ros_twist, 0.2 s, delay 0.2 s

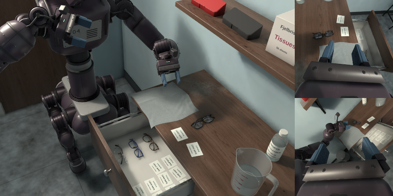R 469 -61 1255, 43 82 -38, 80 -54 -27, 94. L 626 252 1008, 83 -21 -51, -28 -96 -6, 51. Camera 1466 -338 1826, -65 36 -67, 48 88 1

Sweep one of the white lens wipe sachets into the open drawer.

right_twist: {linear: {x: 0.000, y: -0.001, z: 0.000}, angular: {x: 0.00, y: 0.00, z: 0.00}}
right_gripper: {position: 0.094}
left_twist: {linear: {x: 0.175, y: -0.064, z: -0.077}, angular: {x: 0.04, y: 0.31, z: 0.43}}
left_gripper: {position: 0.000}
